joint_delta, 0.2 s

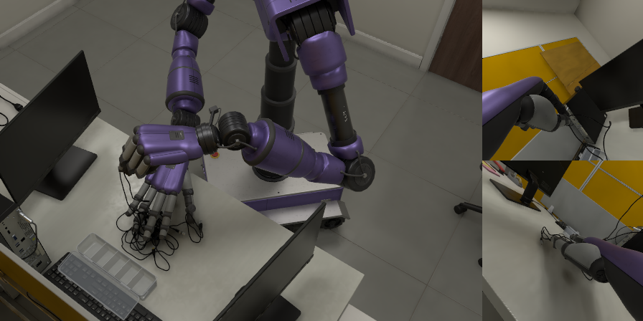R joints 44 -16 -93 63 9 -33 43, 511 479 703, 14 26 -96, 45 85 29, 85, tips 120 154 151, 60 256 163, 10 274 172, -40 258 163, -85 214 148. L joints -19 27 31 141 34 -49 7, 615 575 1109, 65 2 -76, -76 -3 -66, 0, tips 29 -75 218, 32 -95 221, 11 -79 109, -18 -75 98, -39 -74 89. Torso joints 565. Camera 471 1529 2286, -12 -62 -78, -98 17 2

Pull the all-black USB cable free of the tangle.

R500500500501500500500501t500500500i500500499m500501499r500500500l499504494 L490493506496511546485500t501470488i501528488m500500501r500500500l501501500
